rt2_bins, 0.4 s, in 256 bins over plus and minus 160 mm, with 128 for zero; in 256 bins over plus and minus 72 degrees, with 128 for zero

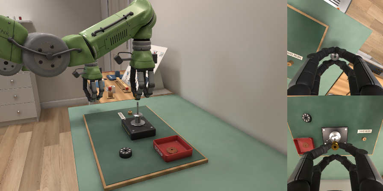R 534 -51 153, 0 0 -100, -1 100 0, 13, tips 18 -14 146, 18 15 146, -18 5 146, -18 -6 146. L 406 230 64, 0 0 -100, -44 90 0, 0, tips 19 4 146, 18 -7 146, -18 -7 146, -18 4 146. Base. Camera 296 -670 369, 35 88 -32, 93 -37 0

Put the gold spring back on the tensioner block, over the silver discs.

0 128 128 117 128 128 128 255 128 128 128 128 128 128 128 128 128 128 128 128 128 128 128 128 128 128 255 128 128 128 128 128 128 128 128 128 128 128 128 128 128 128
